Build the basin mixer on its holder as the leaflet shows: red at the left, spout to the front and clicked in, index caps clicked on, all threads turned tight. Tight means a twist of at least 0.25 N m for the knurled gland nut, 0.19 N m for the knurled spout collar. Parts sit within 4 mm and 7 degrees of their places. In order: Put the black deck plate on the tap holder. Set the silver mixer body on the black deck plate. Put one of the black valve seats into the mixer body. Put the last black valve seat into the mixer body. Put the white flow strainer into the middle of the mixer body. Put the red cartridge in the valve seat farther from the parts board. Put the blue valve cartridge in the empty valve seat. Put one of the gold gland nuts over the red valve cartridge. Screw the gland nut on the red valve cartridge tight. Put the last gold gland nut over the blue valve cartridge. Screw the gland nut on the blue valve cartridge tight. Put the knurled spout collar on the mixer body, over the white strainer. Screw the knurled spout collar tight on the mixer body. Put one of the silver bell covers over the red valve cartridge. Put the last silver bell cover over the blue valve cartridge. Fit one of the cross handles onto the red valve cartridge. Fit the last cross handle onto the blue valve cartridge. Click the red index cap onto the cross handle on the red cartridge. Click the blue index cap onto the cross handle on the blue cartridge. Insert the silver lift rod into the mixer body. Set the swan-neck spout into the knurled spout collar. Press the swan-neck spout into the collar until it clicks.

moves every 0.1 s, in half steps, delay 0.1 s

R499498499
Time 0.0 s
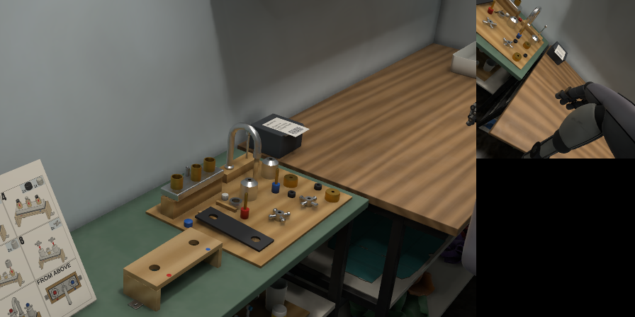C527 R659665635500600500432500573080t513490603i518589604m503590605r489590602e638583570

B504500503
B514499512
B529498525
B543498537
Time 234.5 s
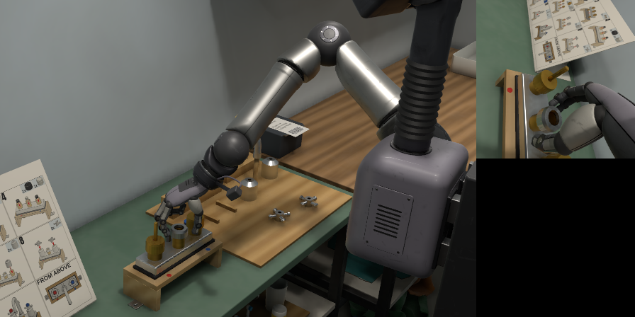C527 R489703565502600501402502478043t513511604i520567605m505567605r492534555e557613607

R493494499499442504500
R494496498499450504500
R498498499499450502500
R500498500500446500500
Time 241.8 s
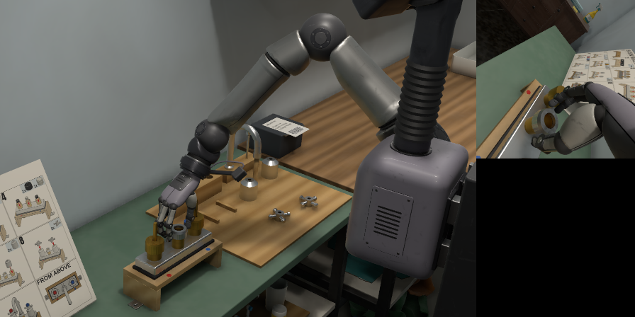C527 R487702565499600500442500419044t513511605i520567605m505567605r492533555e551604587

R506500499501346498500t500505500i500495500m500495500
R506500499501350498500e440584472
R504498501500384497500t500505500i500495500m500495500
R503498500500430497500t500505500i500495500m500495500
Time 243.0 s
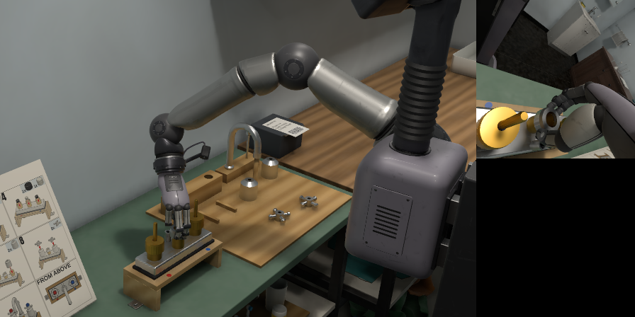C527 R487702565500600500518500402028t512519604i520560605m505559605r492534553e540618584

R501496498500652500500r500500498
R501496498500654500500r500500498
R501498498500652500500
R503498500501650498500t503519495i499492498r500500498
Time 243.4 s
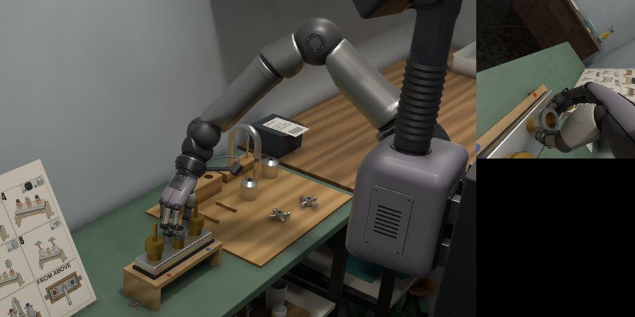C527 R487702565500600499441499419028t512518604i520559605m505559605r492534550e549606587

R503498500501648498500
R504498501503646497500e518530571
R503496503501648498500t503520495r500501498
R502496501502650501500
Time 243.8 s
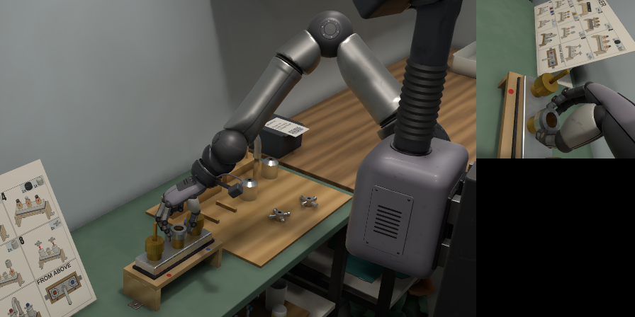C527 R488702565501600500401501486027t512519604i521559605m505559605r492534549e555605596

R501496498502652501500
R501496498503652503500
R500496500502654501500t502518495i498490498r499501500
R500498500502654501500t502517496i498491498
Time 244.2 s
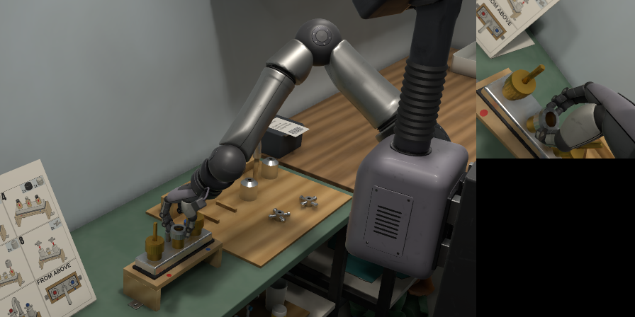C527 R488702565500600499422501563027t513519604i521560605m505559605r492535547e549608591

R501496498503626500500t501509498i499496499m500496499r500501500
R503496500503580500500t500501500i501501500m500501500r501499500
Rt500499500i501502500m500502500
R503498500t500498500i500503500m500503500
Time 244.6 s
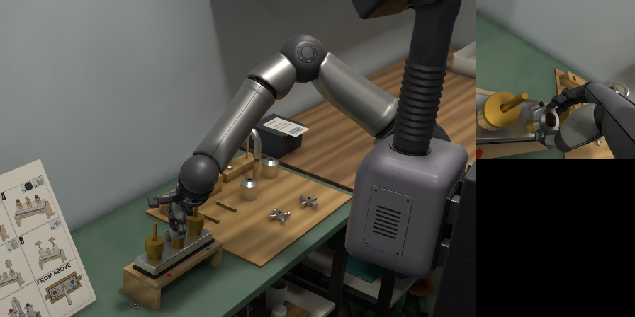C527 R488702565500600500475500597030t512517605i521560605m506560605r492535547e542613580

Rt501497500i500504500m500504500
Rt500494500i500506500m500506500r500500502
Ri500505500m500505500r500499505
Rt500497500i499503500r500500506
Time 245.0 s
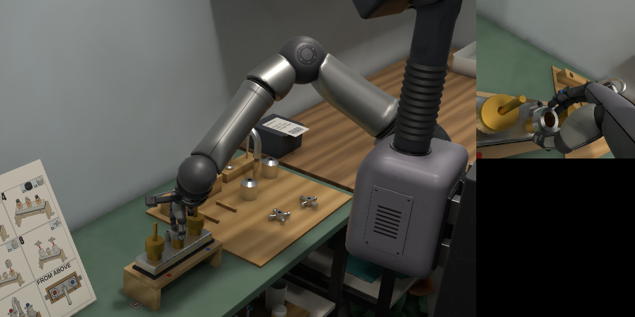C527 R488702565500600500477500597039t513513605i521565605m506565605r492534548e541613579

Rr500499505
R501498498r499500504
hold
hold
R500498500500454500500
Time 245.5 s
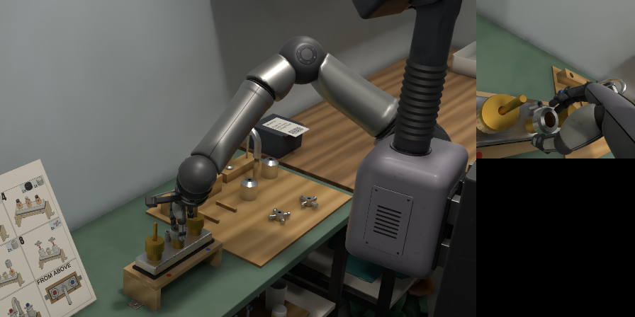C527 R488702565500600500477500597043t513511605i520567605m506567605r491534555e541613579

R500498500500408500500
R500498500500368500500
R504498498498354499500
R505498497498348499500
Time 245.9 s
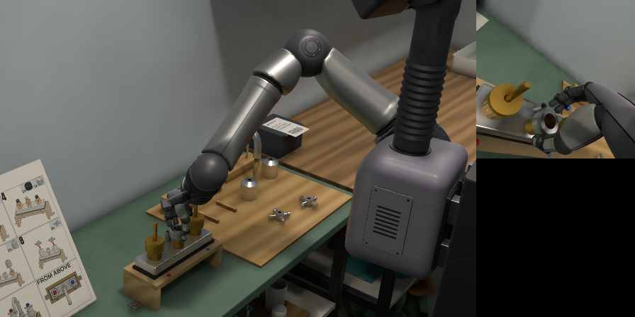C527 R487702566500600501444500583043t513511605i520567605m506567605r491534555e545610584

R504500495498346499500
R503500497500348500500
R503500497500350500500
R501500498499356502500
